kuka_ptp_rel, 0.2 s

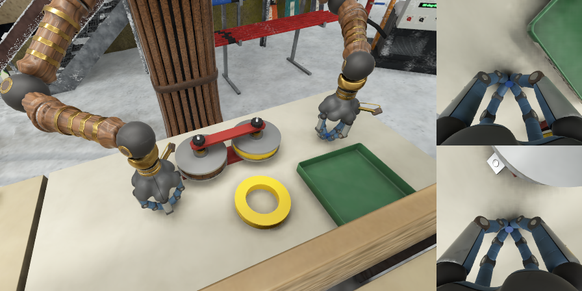R joints 57 57 -95 101 57 -91 39, 639 -258 18, 0 0 -100, 99 12 0, 14, tips 0 -17 179, 17 -1 179, 0 17 179, -17 0 179. L joints 71 68 -105 105 64 -83 -143, 594 394 18, -1 0 -100, 100 -3 -1, 14, tips 0 17 179, 17 0 179, 0 -17 179, -17 0 179. Torso joints 429. Base. Camera 1024 -192 627, -66 21 -73, 36 93 -6

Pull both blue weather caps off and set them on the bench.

R: PTP_REL {A1 -0.27, A2 -0.06, A3 0.06, A4 -0.56, A5 0.08, A6 0.04, A7 -0.13}
R: GRIP(13.5)
R: SET_thumb({thumb_x 0.0, thumb_y -6.1, thumb_z 2.9})
R: SET_index({index_x 8.0, index_y -0.1, index_z 4.0})
R: SET_middle({middle_x 0.0, middle_y 7.9, middle_z 3.9})
R: SET_ring({ring_x -8.0, ring_y -0.1, ring_z 3.9})
L: PTP_REL {A1 0.03, A2 -0.13, A3 0.01, A4 -0.33, A5 0.07, A6 0.25, A7 -0.20}
L: GRIP(13.5)
L: SET_thumb({thumb_x 0.0, thumb_y 5.6, thumb_z 1.8})
L: SET_index({index_x 9.1, index_y -0.3, index_z 3.9})
L: SET_middle({middle_x 0.1, middle_y -8.3, middle_z 3.1})
L: SET_ring({ring_x -8.8, ring_y -0.3, ring_z 3.8})
